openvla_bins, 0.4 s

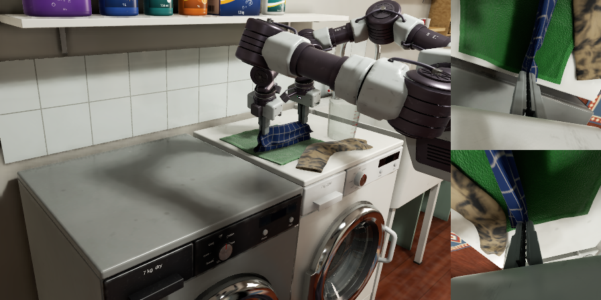R 279 -96 1423, 8 83 55, -68 -36 64, 5. L 126 -52 1285, 4 78 63, 67 44 -60, 3. Camera 1345, 3 -93 -36

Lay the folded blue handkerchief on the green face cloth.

130 144 166 133 128 129 15 129 145 166 134 127 129 11
